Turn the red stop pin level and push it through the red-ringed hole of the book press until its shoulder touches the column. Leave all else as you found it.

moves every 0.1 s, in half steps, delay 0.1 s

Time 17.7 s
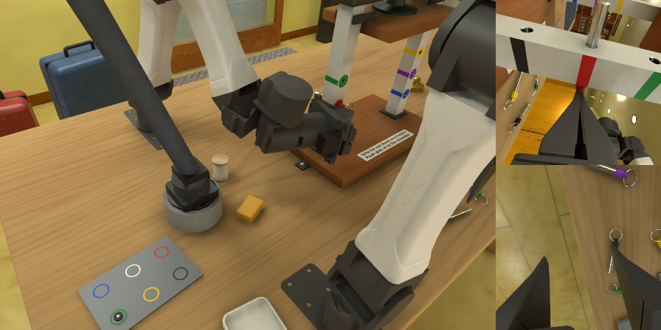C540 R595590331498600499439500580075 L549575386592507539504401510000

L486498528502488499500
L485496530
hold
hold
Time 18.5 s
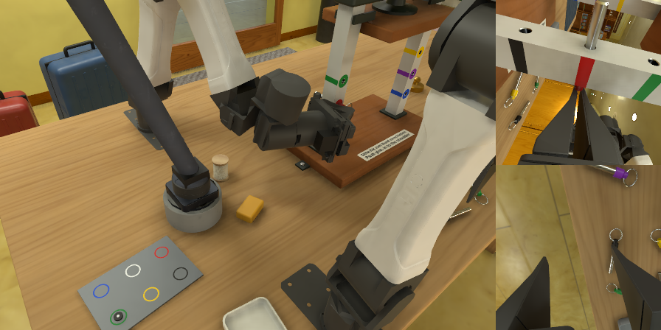C540 R595590331498600499439500580075 L550574384592508538504401510028

L514492423
L509494408
L506496418503500501500
L502496444
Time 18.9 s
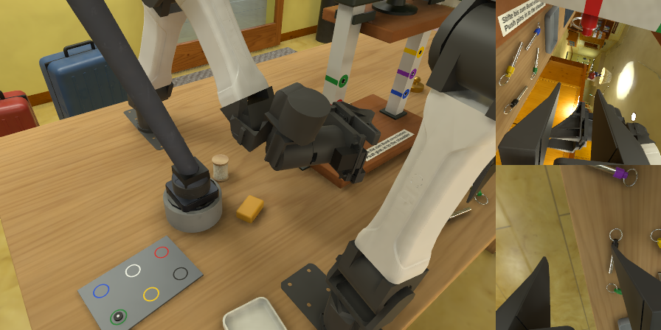C540 R595590331498600499439500580075 L553573369592508538504401511041

L501498470
L500498487
hold
hold
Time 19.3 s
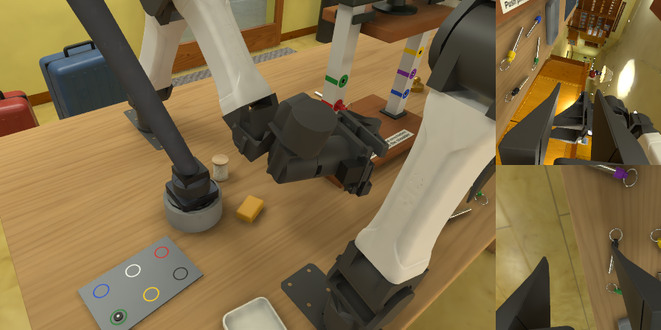C540 R595590331498600499439500580075 L553572365592508538504401510041

hold
hold
hold
hold
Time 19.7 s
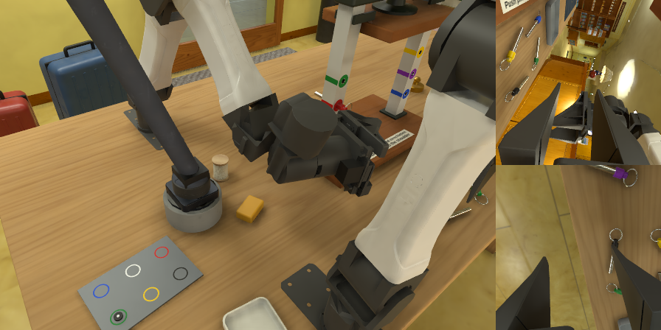C540 R595590331498600499439500580075 L553572365592508538504401510041

hold
hold
hold
hold
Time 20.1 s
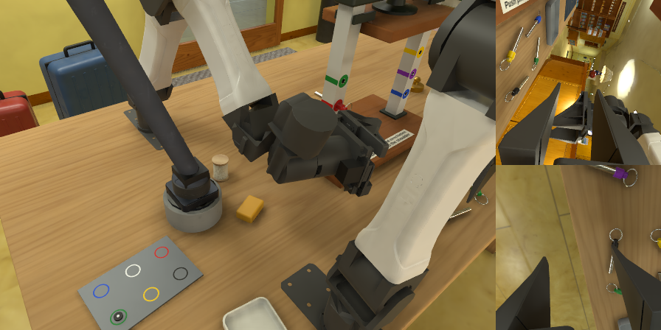C540 R595590331498600499439500580075 L553572365592508538504401510041

done
